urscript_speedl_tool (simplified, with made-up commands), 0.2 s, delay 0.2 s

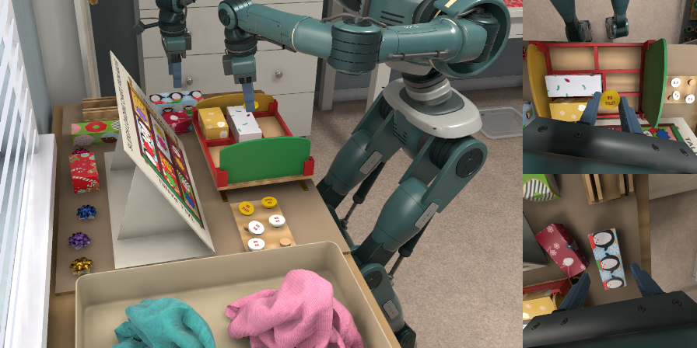R -203 700 1470, 0 100 0, -27 0 96, 72. L -2 635 1214, 16 99 0, 3 -1 -100, 33. Base. Camera 817, 2 56 83, 100 -4 0

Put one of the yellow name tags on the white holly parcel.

right: speedl(in_tool([0.000, 0.000, 0.000, 0.00, 0.00, 0.00]), a=5)
right: rq_move(87)
left: speedl(in_tool([-0.050, -0.205, 0.095, -0.03, -0.28, 0.06]), a=5)
left: rq_move(187)
set_base([0.000, 0.000, 0.00])
